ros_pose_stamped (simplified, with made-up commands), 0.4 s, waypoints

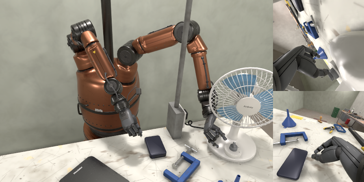R 387 415 104, -23 50 -83, 90 43 1, 0, tips 13 31 105, 13 48 106, 5 37 62, -8 34 56. L 233 713 61, 27 83 -48, -93 35 9, 28, tips 13 -11 105, 13 -68 105, 5 -37 62, -8 -34 56. Camera 1013 728 754, -75 -39 -54, -47 88 1
right_pose: {position: {x: 0.3865, y: 0.4154, z: 0.1039}, orientation: {x: -0.509, y: -0.810, z: -0.158, w: 0.244}}
right_gripper: {position: 0.0000}
right_thumb: {thumb_x: 0.0128, thumb_y: 0.0313, thumb_z: 0.1050}
right_index: {index_x: 0.0134, index_y: 0.0476, index_z: 0.1056}
right_middle: {middle_x: 0.0051, middle_y: 0.0367, middle_z: 0.0625}
right_ring: {ring_x: -0.0081, ring_y: 0.0338, ring_z: 0.0558}
left_pose: {position: {x: 0.2327, y: 0.7132, z: 0.0615}, orientation: {x: -0.470, y: 0.720, z: 0.320, w: 0.398}}
left_gripper: {position: 0.0282}
left_thumb: {thumb_x: 0.0129, thumb_y: -0.0113, thumb_z: 0.1046}
left_index: {index_x: 0.0129, index_y: -0.0676, index_z: 0.1050}
left_middle: {middle_x: 0.0051, middle_y: -0.0365, middle_z: 0.0622}
left_ring: {ring_x: -0.0080, ring_y: -0.0335, ring_z: 0.0557}

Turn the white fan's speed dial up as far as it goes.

right_pose: {position: {x: 0.3864, y: 0.4152, z: 0.1040}, orientation: {x: -0.509, y: -0.810, z: -0.158, w: 0.244}}
right_gripper: {position: 0.0001}
right_thumb: {thumb_x: 0.0124, thumb_y: 0.0310, thumb_z: 0.1049}
right_index: {index_x: 0.0131, index_y: 0.0474, index_z: 0.1056}
right_middle: {middle_x: 0.0051, middle_y: 0.0366, middle_z: 0.0617}
right_ring: {ring_x: -0.0081, ring_y: 0.0338, ring_z: 0.0561}
left_pose: {position: {x: 0.2256, y: 0.7383, z: 0.0537}, orientation: {x: -0.590, y: 0.626, z: 0.384, w: 0.336}}
left_gripper: {position: 0.0269}
left_thumb: {thumb_x: 0.0129, thumb_y: -0.0123, thumb_z: 0.1046}
left_index: {index_x: 0.0129, index_y: -0.0666, index_z: 0.1050}
left_middle: {middle_x: 0.0051, middle_y: -0.0365, middle_z: 0.0623}
left_ring: {ring_x: -0.0081, ring_y: -0.0335, ring_z: 0.0558}
